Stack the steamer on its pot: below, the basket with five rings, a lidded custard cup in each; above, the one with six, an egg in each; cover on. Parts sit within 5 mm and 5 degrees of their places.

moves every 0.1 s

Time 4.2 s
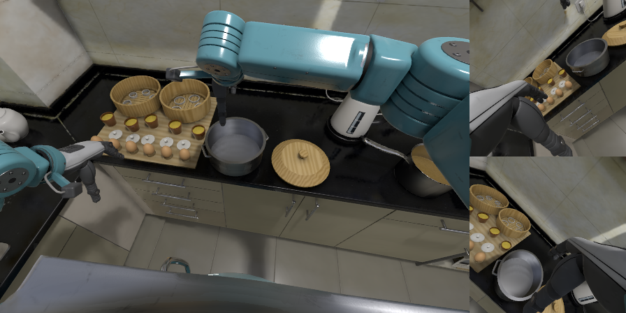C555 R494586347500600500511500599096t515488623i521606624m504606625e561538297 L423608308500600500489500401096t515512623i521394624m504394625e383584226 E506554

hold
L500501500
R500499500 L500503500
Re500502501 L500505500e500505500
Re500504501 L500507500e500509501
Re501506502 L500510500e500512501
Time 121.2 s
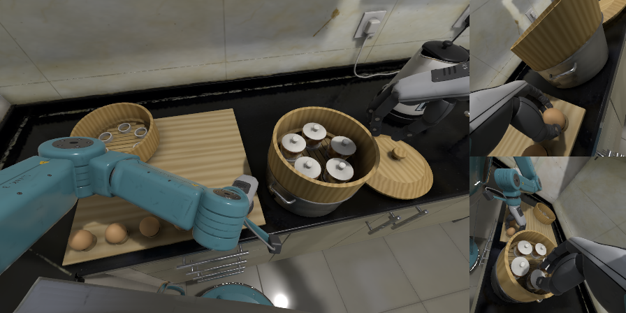C555 R570570310500600501411500546018t515530624i521564625m504563625e632526241 L506619293500600500472500404033t515477624i521430625m504430625e430576294 E506554

hold
hold
L500496500
L500491500
L500483500e502491506
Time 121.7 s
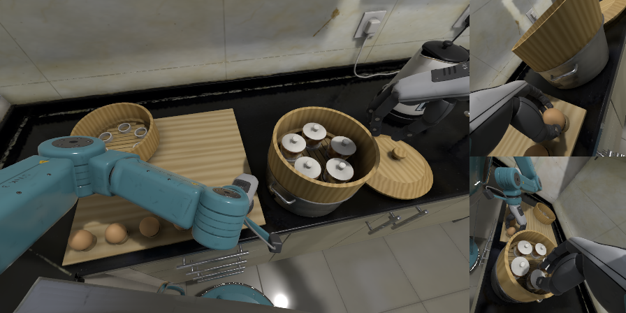C555 R570570309500600501411500546018t515530624i521564625m504563625e632526241 L506618293500600500472500404033t515478624i522430625m504430625e430576295 E506554

L498479502
L491481507500497500500t501489498
L483487514500493500500t501487498i499508498m500505499
L473490522500489500500t502486497i499509498
L467491527500486500500t502485497
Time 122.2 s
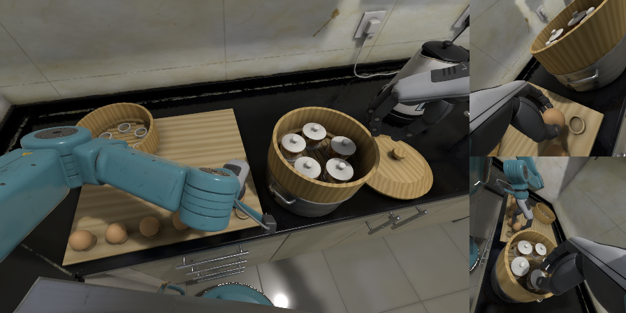C555 R570570310500600501411500546018t515530624i521564625m504563625e632526241 L499610299500600500480500402033t515477624i521430625m504430625e425572296 E506554

L461490531500485500500t502484496i499511497m500507498e466487497
L458489534500484500500e465485495
L457489535500483500500e466485493
L458489535500483500500e469486492
L458489535500483501500e472486492
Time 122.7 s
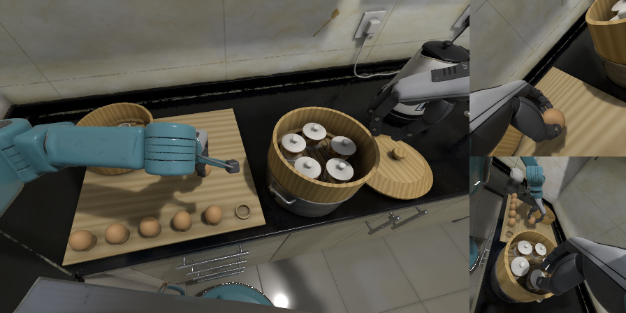C555 R570570310500600501411500546018t515530624i521564625m504563625e632526241 L478604316501600500509500400032t516477624i521431625m503431625e407565293 E506554

L457489535500483501500e475486491
L457489535501483500500e477486491
L458488535501483500500
L458488535500483500500t500484497i500510498
L458489534500484500500
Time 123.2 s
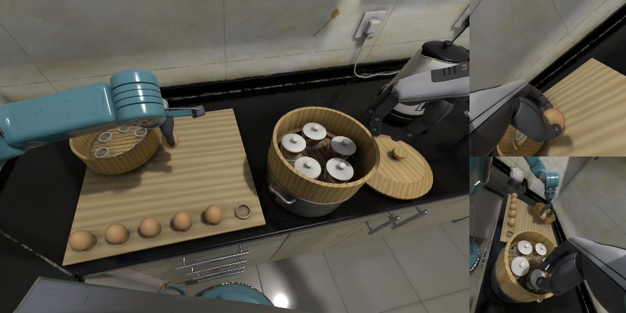C555 R570570310500600501411500546018t515530624i521564625m504563625e632526241 L458599332500600500536500407032t516477624i521431625m503431625e396558289 E506554

L457491534500484501500
L457492535501483501500
L457495535501483500500e495491499
L458499534500483500500e497493500
L463505530500484500500e502497502
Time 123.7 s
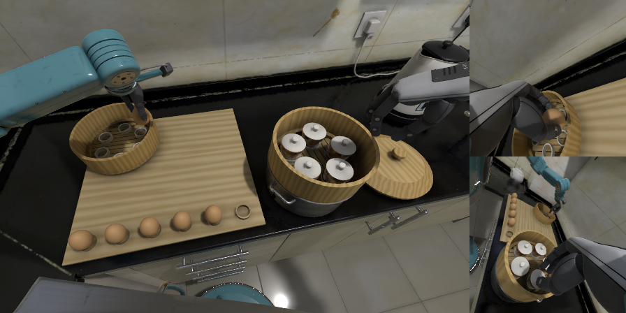C555 R570570309500600501411500546018t515530624i521564625m504563625e632526241 L433595352500600499565499424032t515478625i521431625m503431625e393554287 E506554

L471512525501486500500
L480520517501492501500
L488527510501497501500
L495530504
L499528501t501489498i500507499m501504499
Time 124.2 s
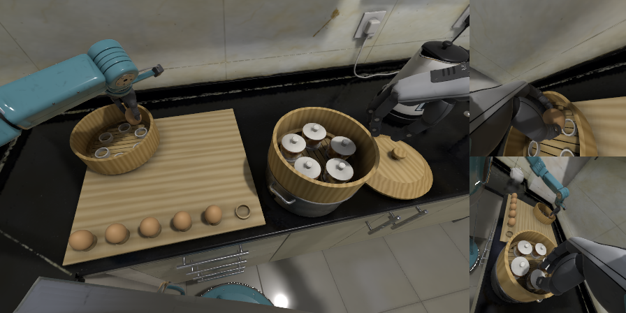C555 R571570310500600501411500546018t515530624i521564625m504563625e632526241 L424605360500600500574500433032t515478625i521431625m503431625e395557287 E506554

L500521500500500500500
L500513500
L500507500
hold
hold
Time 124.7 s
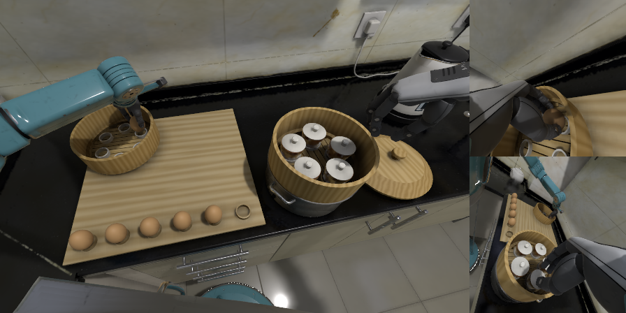C555 R570570310500600501411500546018t515530624i521564625m504563625e632526241 L424613360500600500574500433033t515478625i522431626m504430625e395560287 E506554

hold
L500502499501500501500
L499505499503500502500
L499507499
L499507499501501501500
L499507499500507500500
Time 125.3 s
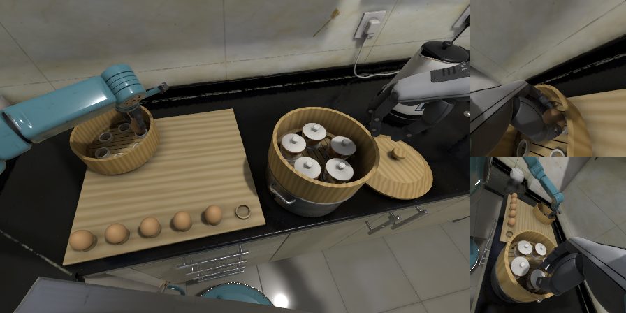C555 R570570310500600501411500546018t515530624i521564625m504563625e632526241 L423615360498600503574503433033t515478625i522431626m504430625e395561286 E506554

L500507499500513500500
L499505499500517500500e487495492
L500504500500517500500t501491499i499505499m500503499
L500502500500510500500t500497500i500502500m500501500
L500502500t499500500i500499500m500499500
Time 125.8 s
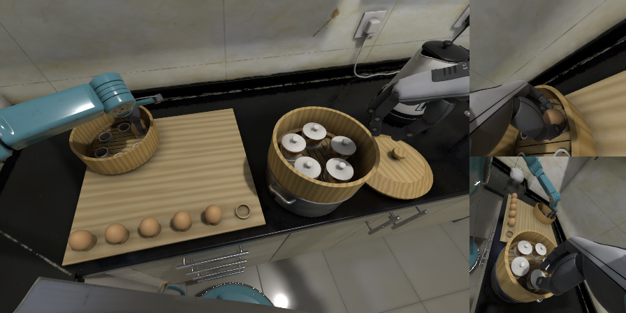C555 R570570309500600501411500546018t515530624i521564625m504563625e632526241 L423617360498600503556504417033t516479625i521431626m504431625e390560283 E506554

Lt499501500i500499500m500498500
Lt499502500i500498500m500497500
Lt499502500i500498500m500497500
Lt499505500i500493500m500495500
Lt500506499m500494500
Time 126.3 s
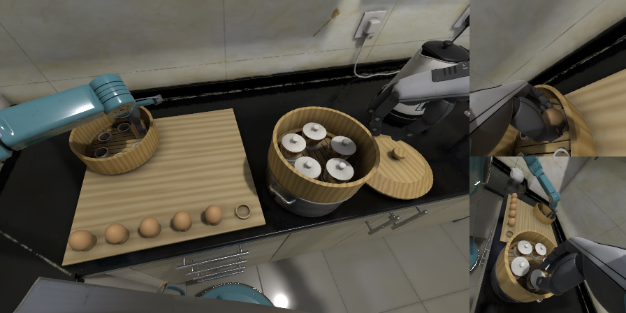C555 R570570309500600501411500546018t515530624i521564625m504563625e632526241 L423618360498600503556503417041t515482625i521427626m504426625e390560282 E506554

Lt500503500m500496500
hold
Lt500499500
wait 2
L500494500
L501487500
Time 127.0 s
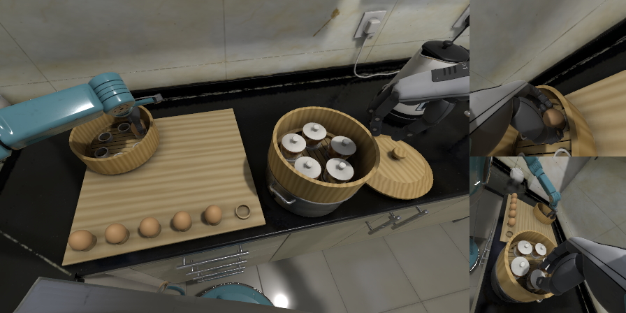C555 R570570309500600501411500546018t515530624i521564625m504563625e632526241 L423616360498600503556503417048t515485625i521422626m504422625e390560282 E506554

L502478498
L503473496500502500500t500501500i500499500m500499500
L506475492500507500500
L511482488500513500500
L515489483499517500500
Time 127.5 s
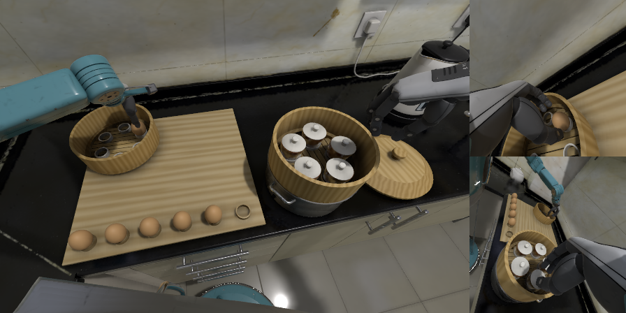C555 R570570309500600501411500546018t515530624i521564625m504563625e632526241 L427605356499600504545504411049t515485625i521421626m504421626e387555281 E506554

L517493481499519500500
L518495480499519500500
L518496479500519500500
L519497479500519499500e490492490
L518498479499519500500
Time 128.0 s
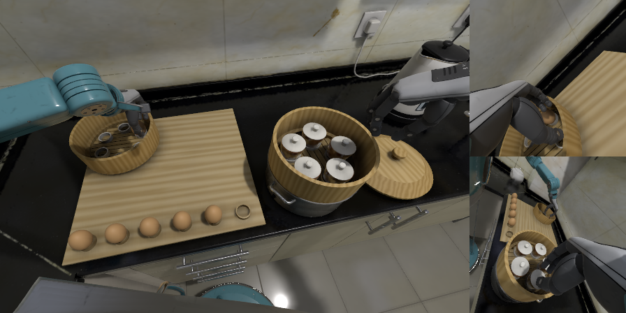C555 R570570309500600500411500546018t515530624i521564625m504563625e632526241 L436603345500600503512503401049t515485625i521421626m504421626e381553275 E506554

L518498480499519500500
L519500480499519500500
L519500479500519500500
L519501479500519500500
L518501479500519500500
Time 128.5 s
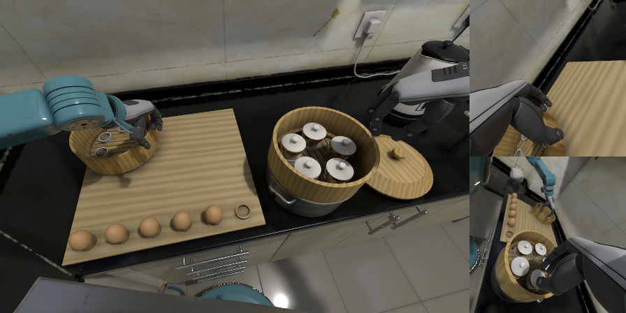C555 R570570309500600501411500546018t515530624i521564625m504563625e632526241 L446602334500600503478503403049t515485625i521421626m504421626e378551271 E506554

L518501480499519500500
L518501480499519500500
L519501480499519500500
L519501479500519500500
L519501479500519500500
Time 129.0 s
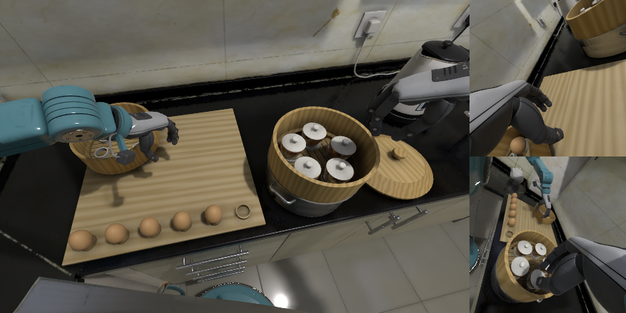C555 R570570309500600501411500546018t515530624i521564625m504563625e632526241 L455603325500600502449502414049t515485625i521421626m504421626e377551270 E506554

L518501479499519500500
L518501480499520500500
L518500480500520500500
L519500479500519500500
L519501479499519500500e505499508
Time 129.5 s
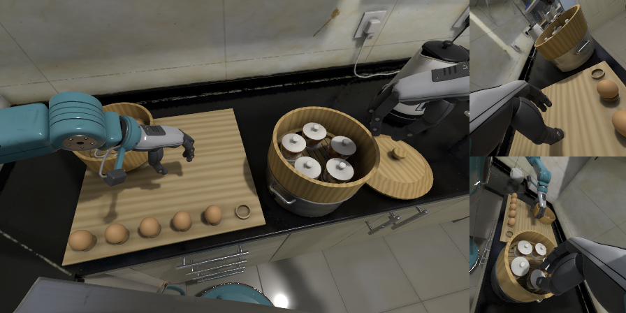C555 R570570309500600501411500546018t515530624i521564625m504563625e632526241 L466603313500600501420501440049t515485625i521421626m504421626e378551271 E506554

L519501479499519500500
L519501480500519500500
L519501479500519500500
L519501479499519500500
L519501479499519500500
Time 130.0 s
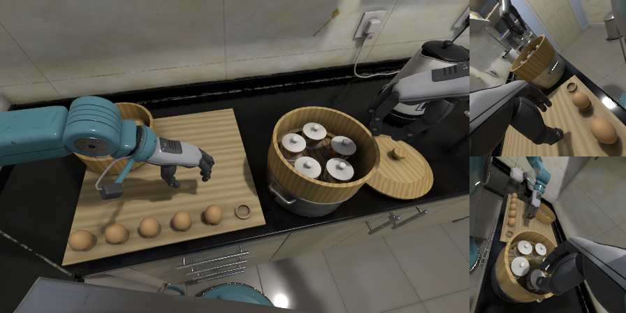C555 R570570309500600501411500546018t515530624i521564625m504563625e632526241 L475604302500600501405501470049t515485625i521421626m504421626e382552276 E506554

L518501480500519500500
L518501480500519500500
L518502480499519500500
L517504481499518501500
L514509485500515501500
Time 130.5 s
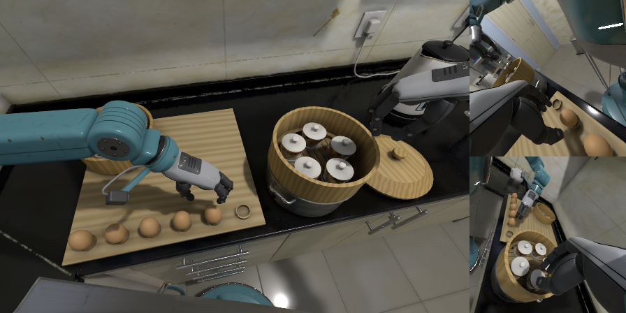C555 R570570309500600501411500546018t515530624i521564625m504563625e632526241 L485605292500600500400500503049t515485625i521421626m504421626e389555283 E506554

L511514488500511500500
L506516493
L503514497500502500500
L501508499
hold
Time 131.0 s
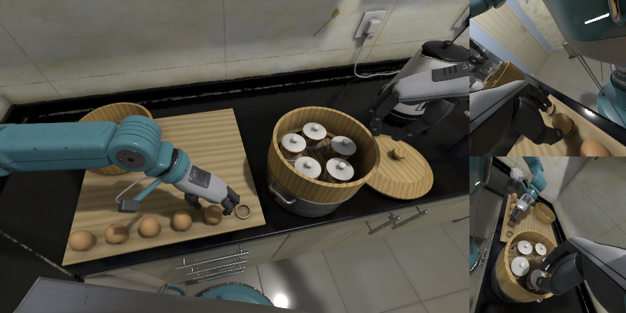C555 R570570309500600501411500546018t515530624i521564625m504563625e632526241 L487611289500600500401500511049t515485625i521421626m504421626e393559285 E506554

hold
L499504500
L499509499e500500499
L499515499
L500517500t500497500i500503500m500503500
L500516499t500496499i500504499m500502499
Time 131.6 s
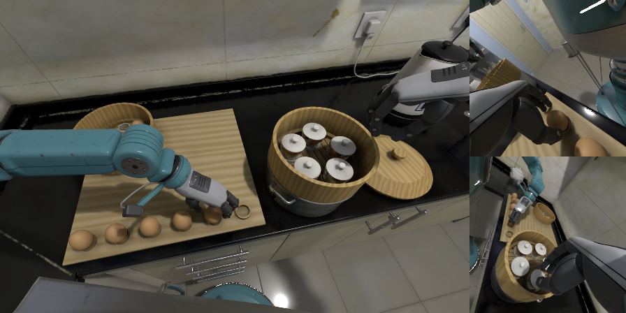C555 R571570310500600501411500546018t515530624i521564625m504563625e632526241 L487617289500600500401500511048t515485625i521422626m504422626e393561284 E506554

L500512500t500497500i500503500m500502500
Lt500499500
L500502500
hold
Lt500495500i500507500m500505500
hold
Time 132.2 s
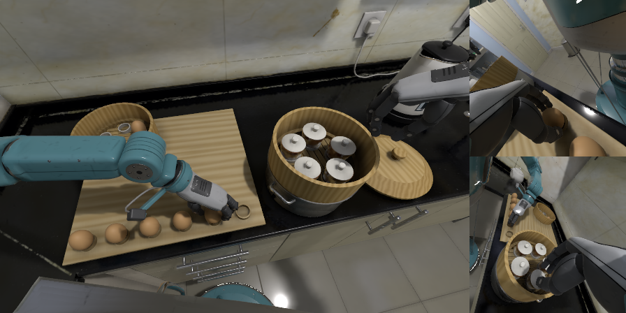C555 R570570310500600501411500546018t515530624i521564625m504563625e632526241 L487620289500600500401500511041t515481624i521426626m504425625e393562284 E506554

Li500507500m500505500
Lt500501500i500501499m500505500
Lt500498500i500504499m500501500
Lt501492498i499508498m500502499
Lt501485497i499511498m500503498
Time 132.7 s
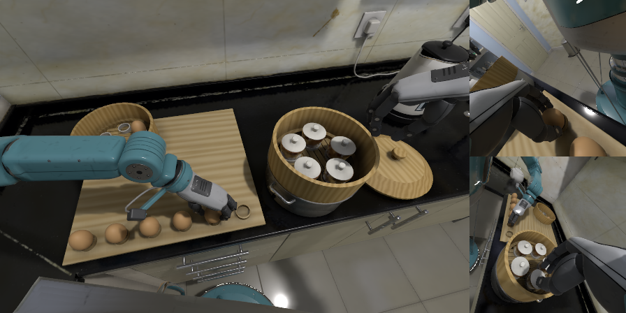C555 R570570310500600501411500546018t515530624i521564625m504563625e632526241 L487620289500600500401500511036t515480625i521430626m504429626e393562284 E506554

Lt501484497i499511498
Li500512497m500504498
hold
hold
L500496500t502485497m501504499
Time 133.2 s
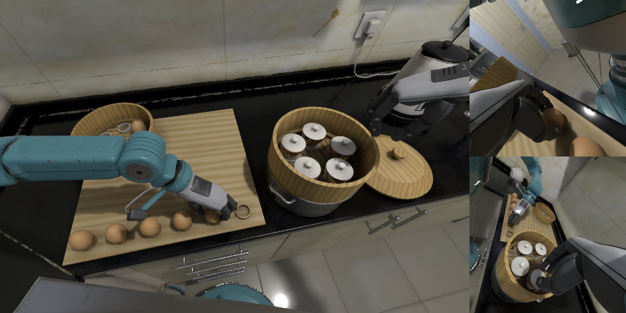C555 R570570310500600501411500546018t515530624i521564625m504563625e632526241 L487620289500600500401500511034t515479624i522430626m504430625e393562284 E506554

L500490500
L500481500
L498475501
L492475506500497500500
L484480512500494500500t502484496m500505499
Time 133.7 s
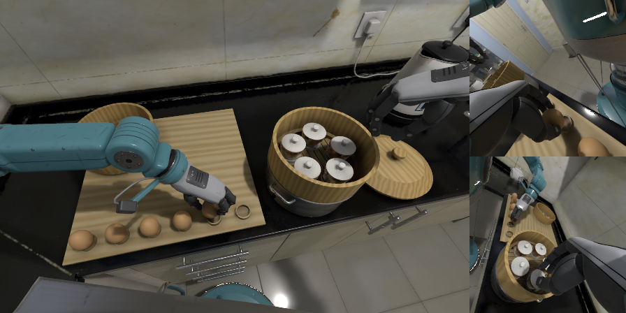C555 R570570310500600501411500546018t515530624i521564625m504563625e632526241 L486612289500600500401500511033t515478624i522431625m504430625e391558284 E506554

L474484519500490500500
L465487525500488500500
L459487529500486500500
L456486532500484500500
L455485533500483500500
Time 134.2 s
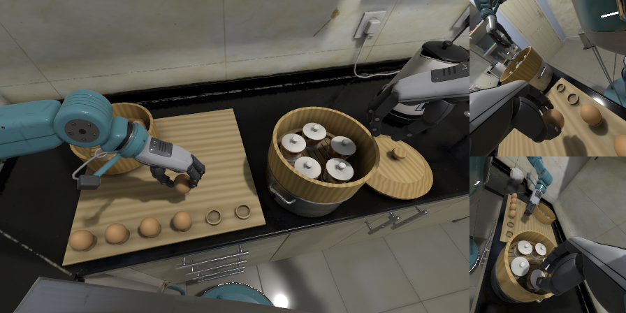C555 R570570310500600501411500546018t515530624i521564625m504563625e632526241 L470604301500600500400500490032t515477624i522432625m504430625e378549273 E506554

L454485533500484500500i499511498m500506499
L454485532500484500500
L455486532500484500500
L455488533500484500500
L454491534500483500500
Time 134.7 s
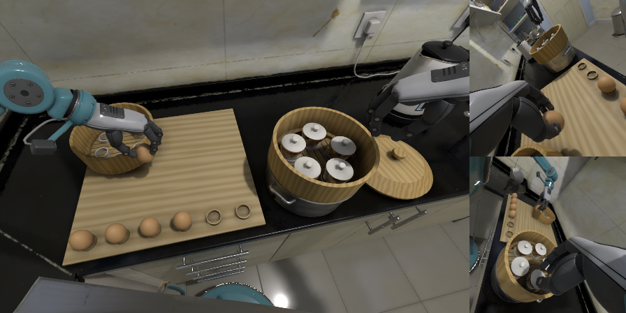C555 R570570310500600501411500546018t515530624i521564625m504563625e632526241 L444596320500600500409500459029t515476624i522434625m504430626e371543261 E506554

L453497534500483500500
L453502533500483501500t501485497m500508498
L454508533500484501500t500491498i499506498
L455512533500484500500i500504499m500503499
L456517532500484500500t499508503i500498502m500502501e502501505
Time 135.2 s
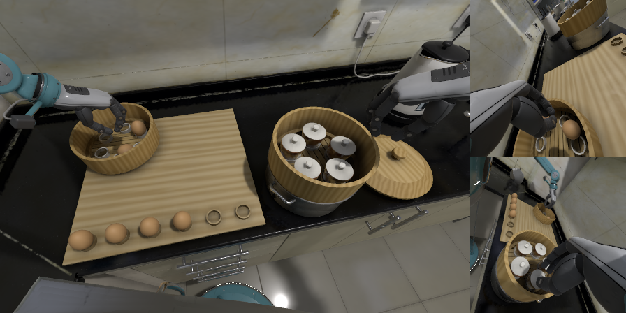C555 R570570310500600501411500546018t515530624i521564625m504563625e632526241 L419597337501600499425500434004t516460620i521445622m504438624e370542259 E506554

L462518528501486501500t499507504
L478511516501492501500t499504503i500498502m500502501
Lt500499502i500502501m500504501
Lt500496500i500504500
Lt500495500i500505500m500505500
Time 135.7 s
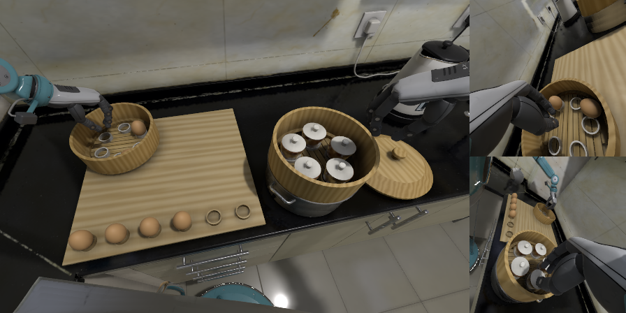C555 R570570310500600501411500546018t515530624i521564625m504563625e632526241 L409602344500600500434500425008t515465625i521444625m504442626e371542261 E506554

L500500500t500494500i500505500m500506500
Li500504500m500506500
L501501499498501498500t500507500i500491500m500493500
L504502497495503495500t500513500i500484501m500486500
L506504496493506491500t500518499i500482500m500486499
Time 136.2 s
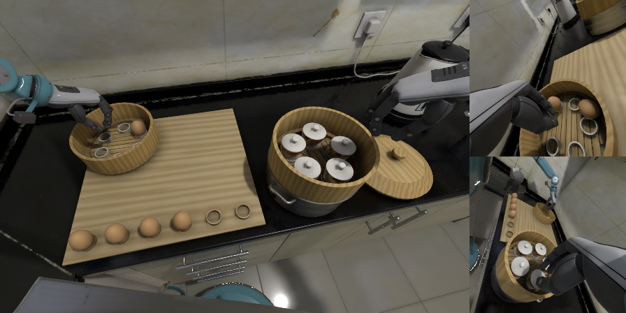C555 R570570310500600501411500546018t515530624i521564625m504563625e632526241 L409602344502600498433500425006t515464625i521444626m504443625e371543261 E506554

L508504495491508489500t500519500i500481500m500484500
L509505493490508488500t500517500i500484499m500483500
L510505493489508488500
L510505494490508488500
L510505494490508488500i500498500
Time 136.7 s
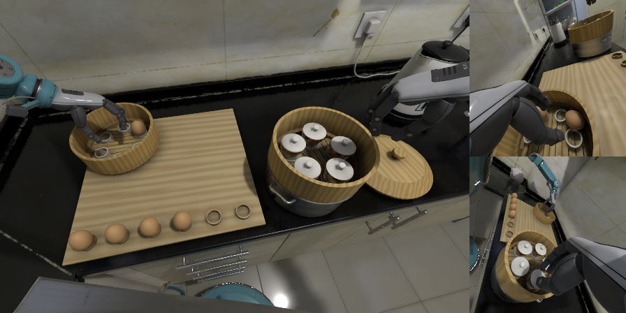C555 R570570309500600501411500546018t515530624i521564625m504563625e632526241 L415605340522595478423503436055t515488625i521419625m504419625e375547268 E506554

L509506494489508488500m500499500
L508507495489509488500
L508510495492507490500
L508514494495504494500
L506514494497502497500
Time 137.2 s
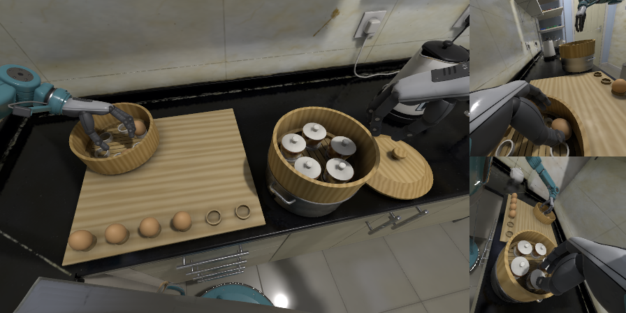C555 R570570309500600500411500546018t515530624i521564625m504563625e632526241 L420608336535585461417509445057t515489625i521418625m504418625e382554276 E506554

L504514496
L502510498
hold
L501501500
hold
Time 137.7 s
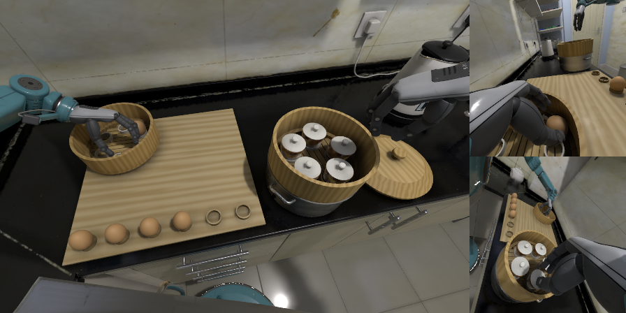C555 R570570309500600501411500546018t515530624i521564625m504563625e632526241 L421613335536584459417509446057t515489625i521418625m504418625e383556276 E506554

hold
L500505499
L501510498
L502514498
L503515498
